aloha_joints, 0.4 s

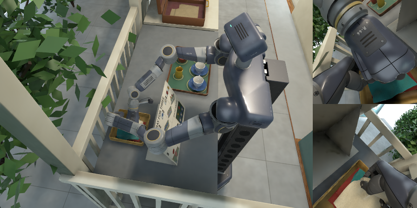R joints -5 79 -112 44 133 -48 -71, 519 124 81, 4 -3 -100, -17 98 -3, 0, tips 16 39 123, 16 55 124, 7 45 63, -10 43 56, -22 42 51. L joints 22 77 -103 41 123 -58 -74, 613 125 83, 1 10 -99, -16 98 10, 0, tips 16 -39 123, 17 -55 123, 7 -45 63, -11 -43 56, -22 -42 51. Torso joints 639. Base. Camera 267 741 1270, 11 -56 -82, -98 -19 0
[0.381, 1.347, -1.802, 0.723, 2.139, -1.007, -1.298, 0.00, 0.016, -0.039, 0.123, 0.017, -0.055, 0.123, 0.007, -0.045, 0.063, -0.011, -0.043, 0.056, -0.022, -0.042, 0.051, -0.086, 1.385, -1.946, 0.769, 2.323, -0.833, -1.232, 0.00, 0.016, 0.039, 0.123, 0.016, 0.055, 0.124, 0.007, 0.045, 0.063, -0.010, 0.043, 0.056, -0.022, 0.042, 0.051, 0.639, 0.000, 0.000, 0.000]

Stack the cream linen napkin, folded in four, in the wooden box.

[0.391, 1.321, -1.791, 0.690, 2.134, -1.017, -1.341, 0.00, 0.016, -0.043, 0.121, 0.017, -0.051, 0.122, 0.007, -0.045, 0.064, -0.010, -0.043, 0.056, -0.021, -0.042, 0.051, -0.135, 1.352, -1.929, 0.703, 2.319, -0.835, -1.247, 0.00, 0.016, 0.045, 0.121, 0.017, 0.050, 0.123, 0.007, 0.045, 0.063, -0.010, 0.043, 0.055, -0.021, 0.042, 0.051, 0.639, 0.000, 0.000, 0.000]
